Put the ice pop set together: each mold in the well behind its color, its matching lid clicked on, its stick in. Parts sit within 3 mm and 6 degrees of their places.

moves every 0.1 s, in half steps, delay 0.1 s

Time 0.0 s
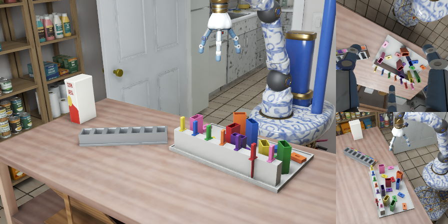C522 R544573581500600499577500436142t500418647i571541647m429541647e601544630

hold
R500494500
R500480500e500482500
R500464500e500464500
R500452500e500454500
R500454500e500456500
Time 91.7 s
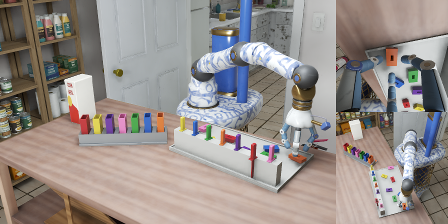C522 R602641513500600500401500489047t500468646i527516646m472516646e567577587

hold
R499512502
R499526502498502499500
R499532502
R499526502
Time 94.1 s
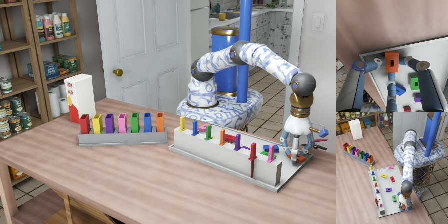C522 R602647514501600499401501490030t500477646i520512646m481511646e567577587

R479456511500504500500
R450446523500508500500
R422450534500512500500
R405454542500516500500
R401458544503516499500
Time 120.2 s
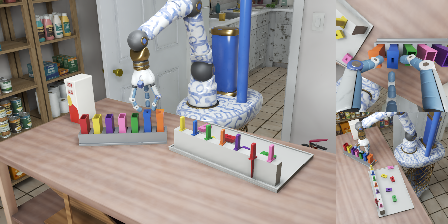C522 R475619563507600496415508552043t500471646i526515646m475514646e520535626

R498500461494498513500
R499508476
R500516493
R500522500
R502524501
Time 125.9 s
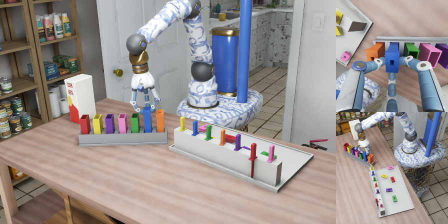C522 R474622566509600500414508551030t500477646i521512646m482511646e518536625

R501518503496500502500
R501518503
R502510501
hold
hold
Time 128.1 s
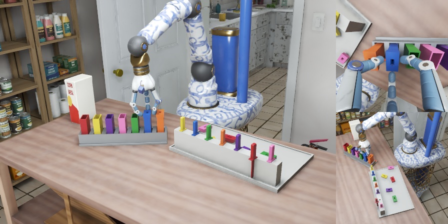C522 R474622566508600498414508551042t500471646i525514646m475514646e519535626

R547440478500488500500
R575454464502484501500
R593474454502480501500
R603490449500478500500
R604498447500476500500
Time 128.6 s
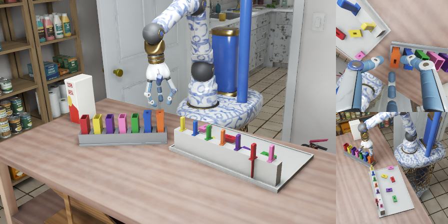C522 R491611558507600500408507539043t500471646i526514646m474515647e524533628

R603502449500476500500
R603504449501476498500
R605504450501476498500
R604504452500476500500
R604504452500476500500
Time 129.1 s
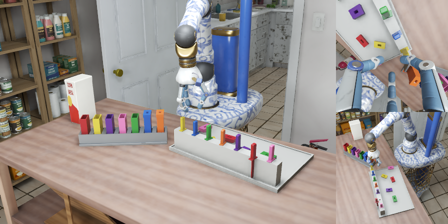C522 R519612545507600502402506518043t500471646i526514646m474514647e530535622

R603504449499478497500
R603506449499478497500e534526453
R605506450500476500500
R605506450500476500500
R603508449501478498500
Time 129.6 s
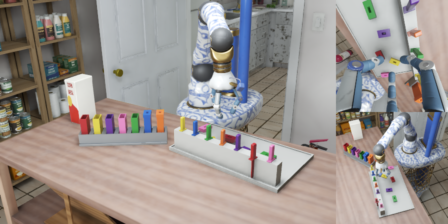C522 R546613532506600504400506497043t500471646i526514646m474514647e538541611

R602518451499478497500
R598530453498478499500
R589550459498480499500
R576570462501482498500
R555588473499486497500
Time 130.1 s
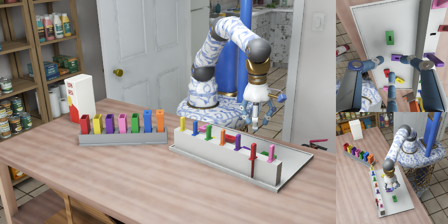C522 R571621520506600506403507478043t500471646i526514646m474514647e548554596

R534592484498492499500
R515576495498496499500
R504554498
R500528500
hold
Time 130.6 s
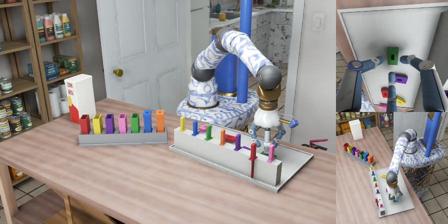C522 R578640517506600507404508473043t500471646i526514646m474514647e552564590

hold
R498500499
hold
hold
hold
R499514502t500497500i502502500m498502499
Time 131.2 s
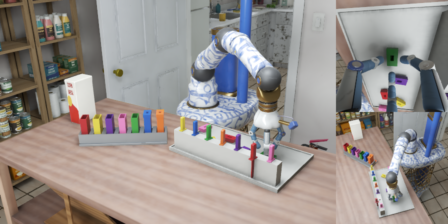C522 R577641517506600506404508473043t500471646i526514646m474514647e552564590

R499528502498502499500
R499534502m498501500
R499528502
R500516500
R500506500
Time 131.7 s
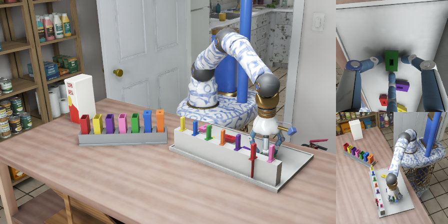C522 R577647517507600506404508474048t500468646i528516646m472516647e552565589

hold
hold
Rt500504500i497498500m505498500
hold
Rt500504501m505498500
Rt500504501i497498501m505497500
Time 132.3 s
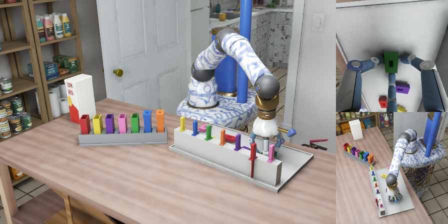C522 R577648517507600506404508474043t500471646i526515646m475515647e552565589

Rt500505500i497498500m505497500
Rt500506500i496498501m505497500
Rt500506500i496497500m505497500
Rt500503500i496497500m502499500
Rt500503498i496498498m504497498
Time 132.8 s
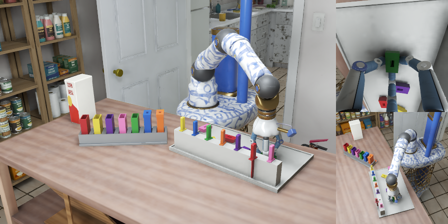C522 R577647517507600505404508474032t500477648i522513647m481512647e552565589

Rt500507496i491495496m509494495
Rt500511495i487493494m513492493
hold
Ri488493494
Rt500509496
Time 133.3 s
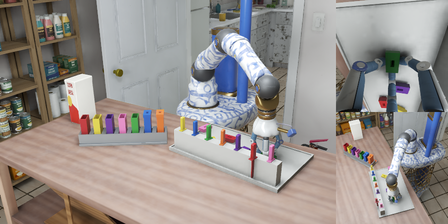C522 R577648517507600506404508474029t500478646i521513646m482511646e552565589

hold
hold
R499474502
R499448502
R492420505500502500500
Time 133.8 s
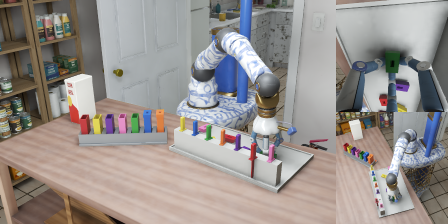C522 R577644517507600506404508474029t500478646i521513646m482510646e552564589

R481404507500504500500
R464398515502508501500
R446404523502510501500
R429422531500514500500
R414442538500518500500i489492495
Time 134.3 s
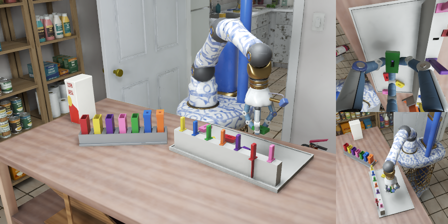C522 R568621520507600505402508480029t500478646i521513646m482510646e548555596

R402462543502520501500
R397478544502520501500
R396488545502520501500
R395490547501520503500
R396492545501522503500
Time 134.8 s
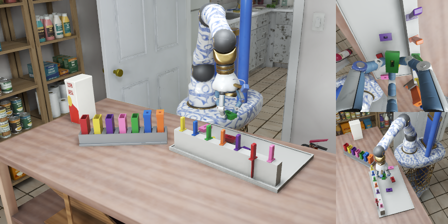C522 R543613532507600504400507497029t500478646i521512646m482510646e538543609

R396494545500522500500
R396494545500520500500
R396494545501520503500
R396494545501520503500
R396494545502522501500
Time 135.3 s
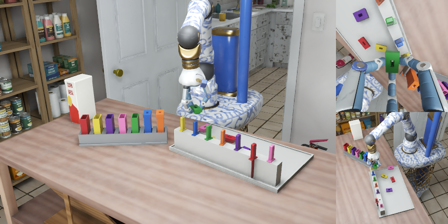C522 R516612543507600502402507516029t500478646i521512646m482510646e531536619

R396494545500522500500
R396494545500522500500
R396494545499520502500
R396496545501520503500
R396500545502520501500
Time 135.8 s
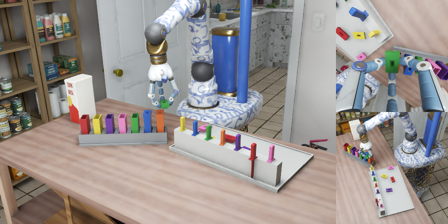C522 R488610555507600500406507535029t500478646i521512646m482510646e524535624

R399508545500520500500
R405522542500520500500
R417534538499518502500
R447542524
R476540511502504501500
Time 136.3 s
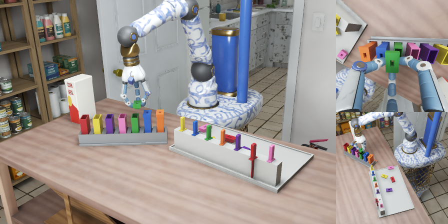C522 R464616566507600498414507550029t500478646i521512646m482510646e516537623

R493526503
hold
R500500500499500502500
hold
hold
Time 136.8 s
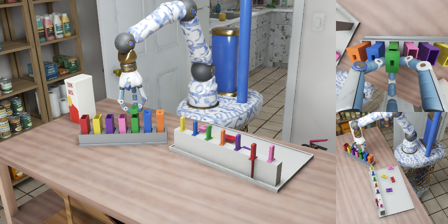C522 R462620566507600499414506551029t500478646i521512646m482510646e514538622

hold
R501506498
R501512498498502499500
R501516498
R500518500
R502516501
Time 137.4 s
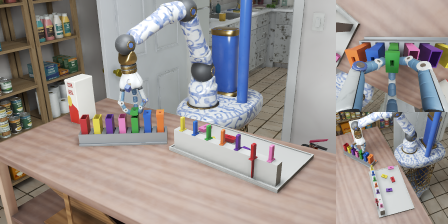C522 R462622566507600498415507552029t500478646i521512646m482510646e514538622

R500510500
R500504500
hold
hold
Rt500507497i492493496m509496496
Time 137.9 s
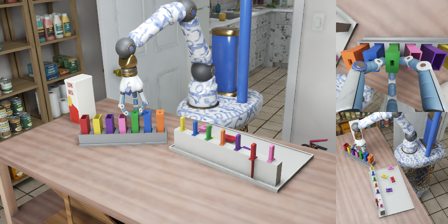C522 R463625566507600498415507552029t500478646i521512646m482510646e514539621

Rt500502499i497498499m503498499
Rt500499500i500501500m499500500
Rt500499500i501501500m499500500
Rt500498500i501501500m498501500
Rt500498500i502501500m498501500
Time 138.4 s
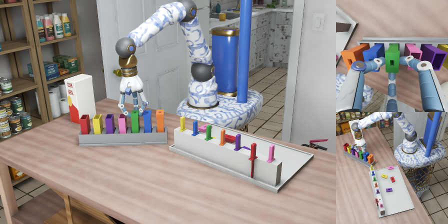C522 R463625566507600498415507551032t500476646i522513646m481511646e514538621

Rt500496500i504502500m494503500
Rt500496500
hold
Rt500498500i501500500
Ri499500500m499501500
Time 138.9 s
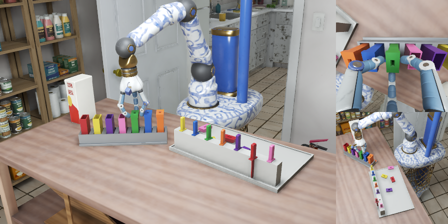C522 R463625566507600498415507551042t500471646i526515646m476514646e514538621

hold
R500496500i499500500
R500484500
R500470500
R500470500
R499480497499500502500
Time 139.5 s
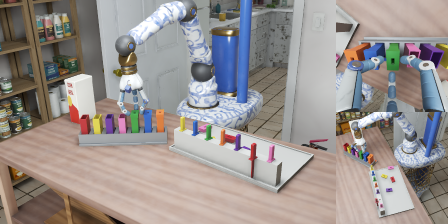C522 R463623566507600498415507551043t500471646i525515646m475515646e514538622

R498490480497500505500
R500494462494502510500
R500498455493502512500
R499500460492502509500
R498508477
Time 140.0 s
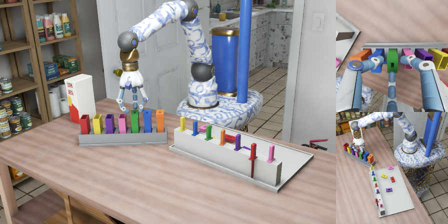C522 R462619559501600494415504552043t500471646i525515646m475515646e515538621

R500516493
R500522500499500502500
R500524500
R501530498
R499534497m496501504
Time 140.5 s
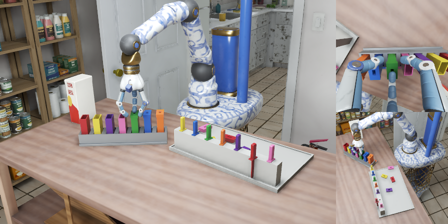C522 R462621557498600492415503553041t500471646i525515646m478514644e516539620

R500532496m492502506
R500528496m487504509
Rm483506510
R502522494m480507511
R500498493m477508512
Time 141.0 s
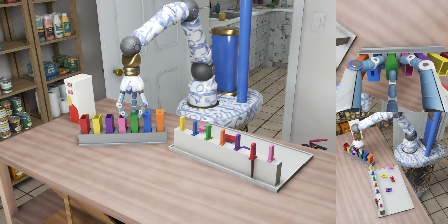C522 R462623557498600492415502553035t500471646i525515646m485511639e515539619

R500474493m475509512
R501470498m476508509
R500474507499500497500m481506504
R501486522504500493500m502499498
R499498535507500488500m512496496
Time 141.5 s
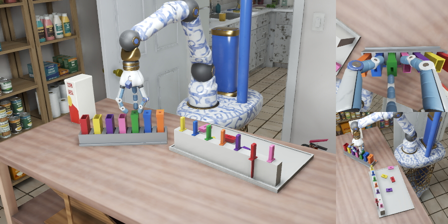C522 R462617557499600492415503552053t500471646i525515646m461519652e516538620

R499506542507500488500m514496495
R499506539507500488500m509497497
R500504523
hold
R502500501
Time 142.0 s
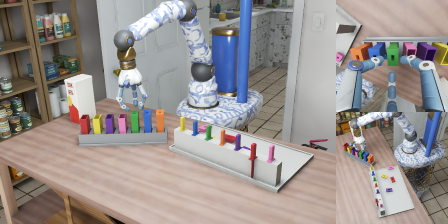C522 R462618565508600498415507553043t500471646i525515646m474515647e514538622

hold
hold
hold
R500514500503496499500
R500528500504494498500
R498534499502494497500
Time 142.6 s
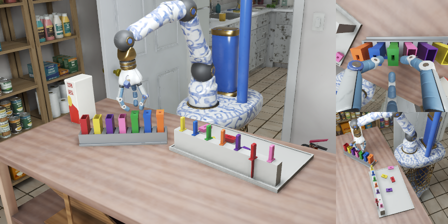C522 R462618565508600498415507552043t500471646i525515646m474515647e514538621

R499530502
R499518502
hold
hold
hold
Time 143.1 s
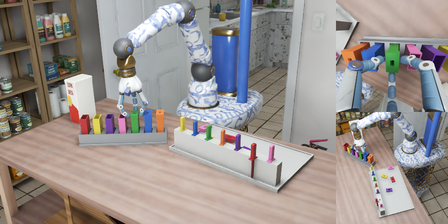C522 R462625565509600500414508550043t500471646i525515646m474515647e512540619

Rt500504500i496497500m505498500
hold
Rt500504500m505498500
Rt500504500i496498500m504497500
Rt500504500i496498500m504497500
Rt500499500i501500500m504497500
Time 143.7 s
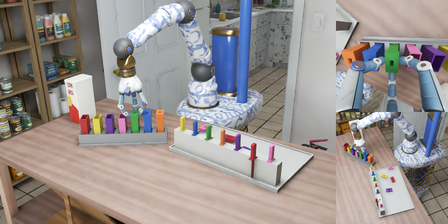C522 R462625566509600500414508550033t500475647i522513647m479512647e512540619

Rt500502499i497498498m503498498
Rt500506497i492495496m507496496
Rt500508497i490494496m508496496
Ri491495497
hold
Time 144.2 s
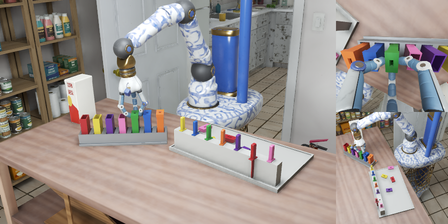C522 R462625566509600500414508550030t500476646i520512646m482511646e512540619

hold
R500492500
R500484500
R502482501
R502486501
R500490500
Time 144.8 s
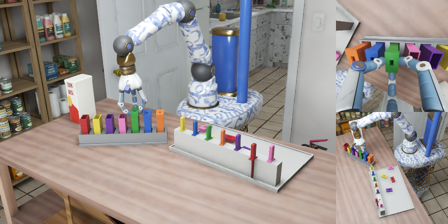C522 R462622566509600500414508550030t500476646i520512646m482511646e513539620

hold
hold
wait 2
R500508500498502499500i492494496
R499516502
R496520502496502500500
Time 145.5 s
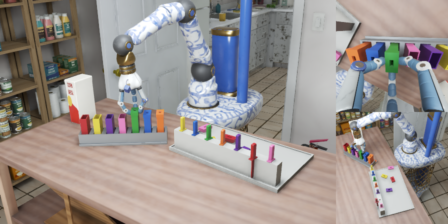C522 R462622566510600500414508550030t500476646i520512646m482511646e513539620

R496516502
R499508502
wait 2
Rt500507498i491493496m507495497
R500502500t500506498i493495497m506496498
Rt500502499i498498499m502499499
Rt500499500i500501500m500501500
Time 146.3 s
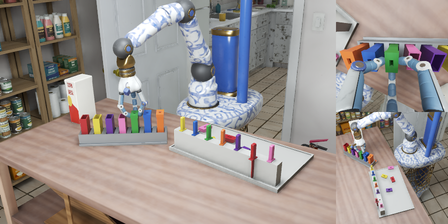C522 R462625566510600498414509551030t500476646i520511646m481511646e512539620

Rt500499500i501501500m499501500
Rt500498500i502501500m498501500
Rt500497500i502501500m498501500
Rt500496500i503502500m497502500
Rt500498500m496502500
Rt500499500i502501500m496502500
hold
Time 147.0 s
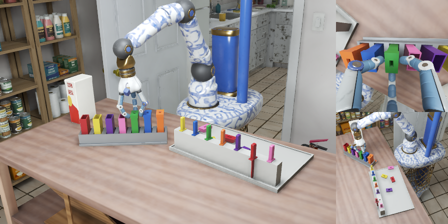C522 R462625566510600498414509551039t500471646i524514646m477513646e512539620

hold
Rt500499500
R500496500
R500476500
R506458502
R533454504499498502500i501500500
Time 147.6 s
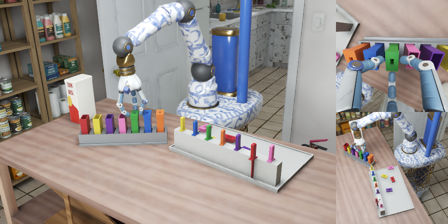C522 R462622566510600498414509551042t500471646i525514646m475514646e512539621

R567460509499494502500
R596472513499490502500
R609484514499490502500
R613492516501490503500
R614494515501490503500
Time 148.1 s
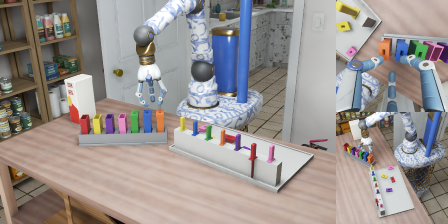C522 R483615569507600497411508545042t500470646i526514646m475514646e523532632

R614498515499490502500
R613502516499490502500
R611510515499490502500
R609522514501490503500
R600544513501492503500
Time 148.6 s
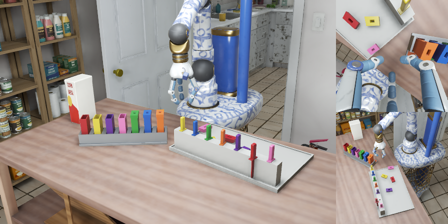C522 R512616573504600496407505536042t500470646i526514646m475514646e532528647

R587566512500492500500
R563582509500494500500
R539588506
R519576503
R506554502
